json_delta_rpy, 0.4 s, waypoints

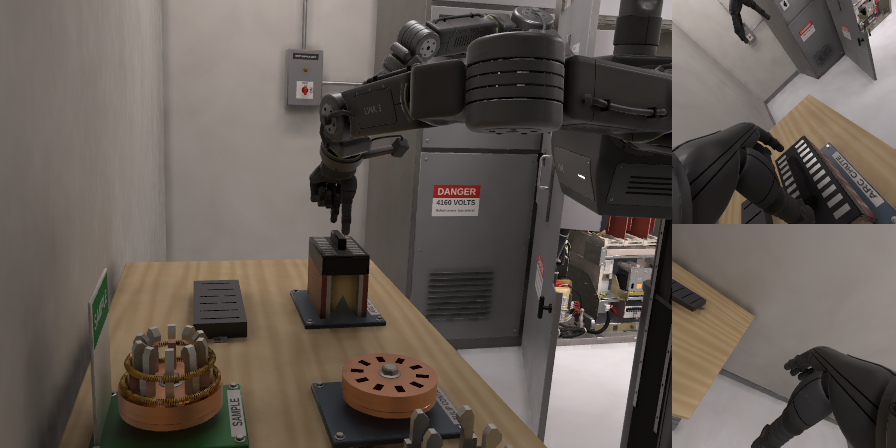R 466 -326 1130, 0 0 -100, 100 0 0, 81, tips 13 -10 103, 18 89 104, 3 90 105, -11 90 102, -24 88 86. L 500 67 999, 0 0 -100, -28 96 0, 50, tips 13 4 104, 13 -81 106, 6 -36 59, -9 -34 51, -18 -34 46. Base. Camera 451 1049 1220, 5 -97 -22, -100 -6 4

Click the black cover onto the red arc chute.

{"right": {"position": {"x": -0.1, "y": 0.1, "z": 0.3}, "rotation": {"roll": -0.1, "pitch": 0.0, "yaw": 0.0}}, "left": {"position": {"x": -0.4, "y": 40.5, "z": 57.8}, "grip": 0.61, "thumb": {"thumb_x": -1.0, "thumb_y": -1.0, "thumb_z": 0.0}, "index": {"index_x": 0.1, "index_y": -0.1, "index_z": 0.0}, "middle": {"middle_x": 0.0, "middle_y": -0.3, "middle_z": 3.1}, "ring": {"ring_x": 0.0, "ring_y": 0.1, "ring_z": 3.0}, "little": {"little_x": 0.9, "little_y": 0.1, "little_z": 3.0}}}
